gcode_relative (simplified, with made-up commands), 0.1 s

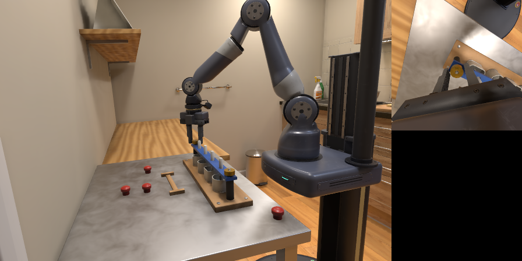R 396 -206 101, 0 0 -100, -70 72 0, 37. Base. Camera 644 725 342, -26 -95 -20, -96 27 -6

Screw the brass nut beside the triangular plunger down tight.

G91 G1 X-0.2 Y0.4 Z0.1 A-0.1 B0.0 C12.1 S37.1
